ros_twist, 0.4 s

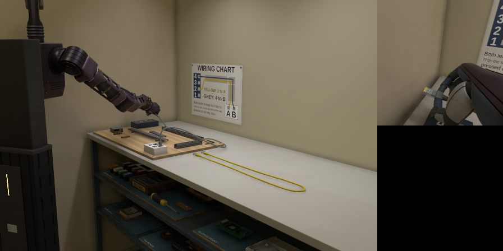R 735 -186 925, 54 39 -75, 80 -53 30, 3, tips 13 27 91, 15 47 92, 6 38 52, -8 36 46, -18 36 42. Base. Camera -1215 -1110 1287, 92 33 -20, 34 -94 0

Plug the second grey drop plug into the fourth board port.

twist: {linear: {x: -0.007, y: -0.007, z: 0.008}, angular: {x: -0.67, y: -0.01, z: 0.20}}
gripper: {position: 0.000}
thumb: {thumb_x: 0.000, thumb_y: 0.000, thumb_z: 0.000}
index: {index_x: 0.000, index_y: 0.000, index_z: 0.000}
middle: {middle_x: 0.000, middle_y: 0.000, middle_z: 0.000}
ring: {ring_x: 0.000, ring_y: 0.000, ring_z: 0.000}
little: {little_x: 0.000, little_y: 0.000, little_z: 0.000}
cmd_vel: {linear: {x: 0.000, y: 0.000}, angular: {z: 0.000}}
